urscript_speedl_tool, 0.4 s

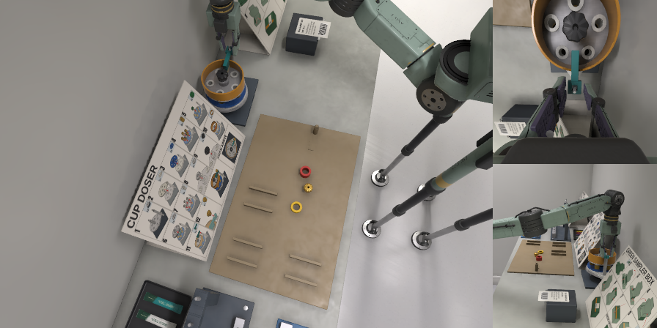R -109 782 729, 0 100 0, -97 0 24, 31. Base. Camera 961, -6 92 38, 100 7 0

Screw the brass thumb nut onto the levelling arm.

speedl(in_tool([0.079, -0.072, -0.085, 0.00, 0.00, -0.02]), a=5)
rq_move(190)
set_base([0.000, 0.000, 0.000])
